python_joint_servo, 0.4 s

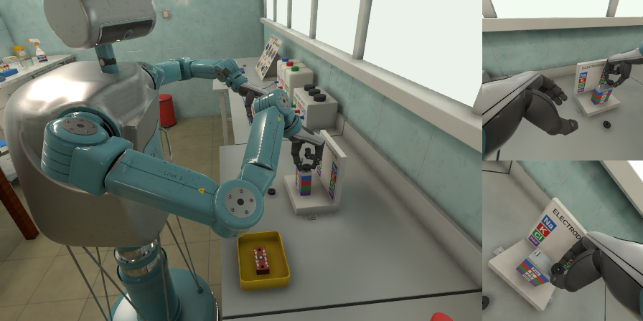R joints 72 16 -58 99 32 -97 55, 564 -42 132, 0 0 -100, 100 10 0, 11, tips 15 28 124, 15 66 125, 7 44 63. L joints 70 76 -60 131 72 -45 72, 466 185 193, 0 -65 -76, -100 0 0, 43, tips 15 -17 125, 21 -75 125, 4 -76 126. Torso joints 263. Base. Camera 351 -695 561, 4 86 -51, 100 -8 -6
right.servo_j([1.257, 0.273, -1.011, 1.729, 0.555, -1.686, 0.958])
right.gripper.move(0.011)
right.move_thumb(0.015, 0.028, 0.124)
right.move_index(0.015, 0.066, 0.125)
right.move_middle(0.007, 0.044, 0.063)
left.servo_j([1.228, 1.319, -1.044, 2.281, 1.260, -0.788, 1.260])
left.gripper.move(0.043)
left.move_thumb(0.015, -0.017, 0.125)
left.move_index(0.021, -0.075, 0.125)
left.move_middle(0.004, -0.076, 0.126)
torso.move(0.263)
base.move(0.000, 0.000, 0.000)

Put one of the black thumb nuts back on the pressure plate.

right.servo_j([1.274, 0.267, -0.997, 1.767, 0.570, -1.736, 0.970])
right.gripper.move(0.019)
right.move_thumb(0.015, 0.022, 0.124)
right.move_index(0.015, 0.072, 0.125)
right.move_middle(0.007, 0.044, 0.067)
left.gripper.move(0.044)
left.move_middle(0.005, -0.076, 0.125)
